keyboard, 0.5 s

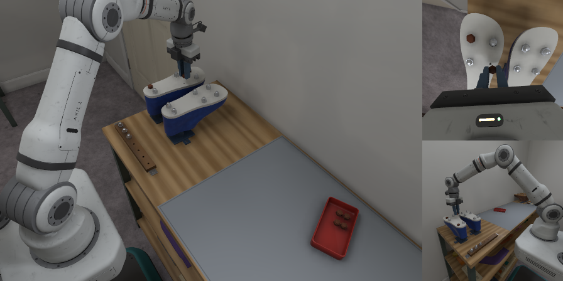R -84 627 915, 0 100 0, 77 0 -64, 16. Base. Camera 810, 1 73 69, 100 -2 0

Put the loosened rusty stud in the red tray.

> d68 r6 s79 e11 x16
